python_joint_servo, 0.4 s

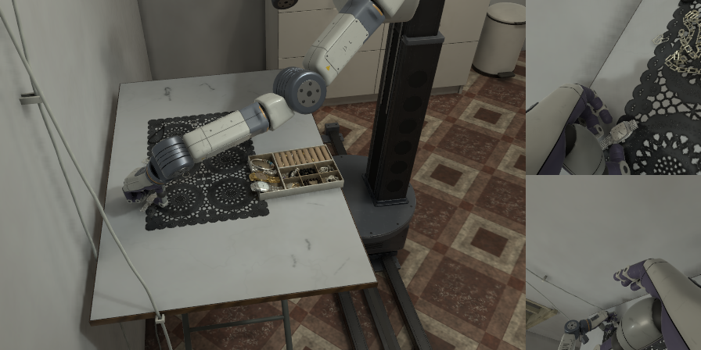R joints 27 28 -19 128 -126 55 -90, 507 -26 382, 4 99 -11, 99 -6 -13, 96, tips 15 -12 123, 21 106 124, 4 106 125, -13 107 122, -28 104 102. L joints 47 27 -2 32 54 -63 -66, 681 427 3, 2 -2 -100, -84 55 -3, 16, tips 17 -25 106, 17 -69 108, 6 -43 75, -10 -40 66, -22 -39 60. Torso joints 666. Base. Camera 499 1326 858, -8 -74 -66, -99 13 -2
right.servo_j([0.470, 0.485, -0.340, 2.234, -2.206, 0.965, -1.565])
right.gripper.move(0.096)
right.move_thumb(0.015, -0.012, 0.123)
right.move_index(0.021, 0.106, 0.124)
right.move_middle(0.004, 0.106, 0.125)
right.move_ring(-0.013, 0.107, 0.122)
right.move_little(-0.028, 0.104, 0.102)
left.servo_j([0.828, 0.466, -0.027, 0.555, 0.948, -1.098, -1.154])
left.gripper.move(0.016)
left.move_thumb(0.017, -0.025, 0.106)
left.move_index(0.017, -0.069, 0.108)
left.move_middle(0.006, -0.043, 0.075)
left.move_ring(-0.010, -0.040, 0.066)
left.move_little(-0.022, -0.039, 0.060)
torso.move(0.666)
base.move(0.000, 0.000, 0.000)

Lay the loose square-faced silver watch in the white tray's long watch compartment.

right.servo_j([0.472, 0.483, -0.342, 2.230, -2.206, 0.965, -1.567])
left.servo_j([0.861, 0.455, -0.025, 0.462, 0.956, -1.062, -1.214])
left.move_ring(-0.011, -0.040, 0.066)
left.move_little(-0.021, -0.039, 0.060)
